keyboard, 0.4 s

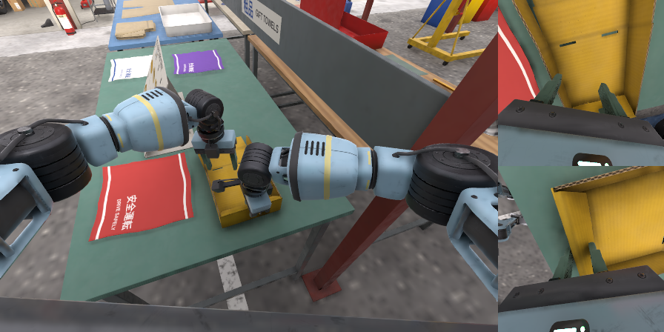R 6 548 334, -5 99 13, -33 -14 93, 30. L -82 510 457, 11 99 0, 99 -11 -10, 70. Base. Camera 1395, 0 75 67, 100 0 0

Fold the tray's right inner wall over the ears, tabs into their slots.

R> a1 f1 k1 x3
